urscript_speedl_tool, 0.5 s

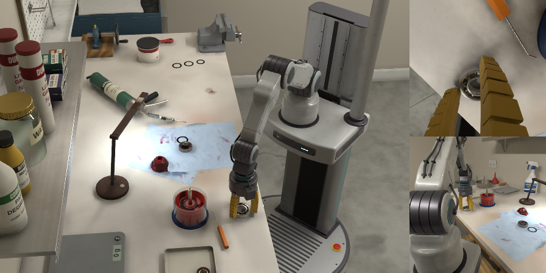R 128 1312 1285, 0 100 0, -98 0 19, 59. Camera 1326, 0 62 79, 100 -1 0

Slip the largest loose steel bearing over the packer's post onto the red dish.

speedl(in_tool([0.000, -0.001, -0.011, 0.00, 0.00, 0.00]), a=5)
rq_move(125)
